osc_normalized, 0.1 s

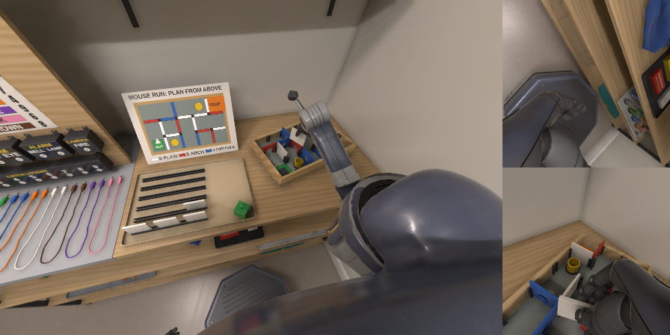R 506 -444 998, 39 10 -91, 24 -97 -1, 3, tips 15 38 125, 24 55 126, 6 57 125, -10 40 64, -22 39 58. L 98 251 686, 6 -99 -14, -40 -15 90, 96, tips 15 12 123, 21 -106 124, 4 -106 125, -13 -107 122, -28 -104 102. Base. Head -25 52. Camera 99 -32 1466, 55 -26 -79, -42 -91 0

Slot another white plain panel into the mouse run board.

[0.017, -0.156, -0.004, -0.005, 0.000, -0.082, 1.00, 0.000, 0.000, 0.000, 0.000, 0.000, 0.000, 0.000, 0.000, 0.000, 0.000, 0.000, 0.000, 0.000, 0.000, 0.000, 0.000, 0.000, 0.000, 0.000, 0.000, 0.000, -1.00, 0.000, 0.000, 0.000, 0.000, 0.000, 0.000, 0.000, 0.000, 0.000, 0.000, 0.000, 0.000, 0.000, 0.000, 0.000, 0.000, 0.000, 0.000, 0.000, 0.000]
